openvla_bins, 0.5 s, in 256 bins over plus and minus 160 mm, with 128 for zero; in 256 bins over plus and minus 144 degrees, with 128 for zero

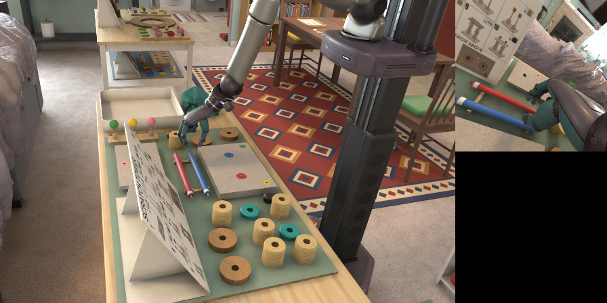R -116 -29 1289, -11 88 46, -97 0 -23, 28, tips 15 25 124, 24 68 125, 6 68 125, -10 40 66, -21 39 60. Base. Camera 773, 8 -86 -51

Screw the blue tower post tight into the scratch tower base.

138 153 131 127 125 124 74 128 128 128 128 128 128 128 128 128 128 128 128 128 128 128 128 128 128
